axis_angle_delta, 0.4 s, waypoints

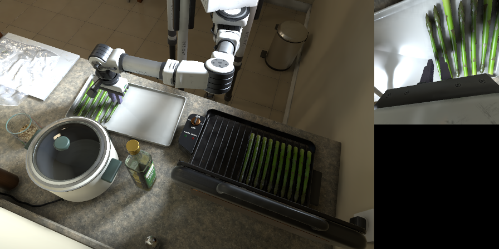R 401 -484 945, 1 -1 -100, -54 -84 0, 16. Base. Camera 1008 -377 1756, -47 14 -87, 24 97 3

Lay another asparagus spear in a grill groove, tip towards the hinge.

position: 0.3 0.2 -1.5; rotation: 0.06 0.01 -1.00 0.4
base: 0.0 0.0 0.0
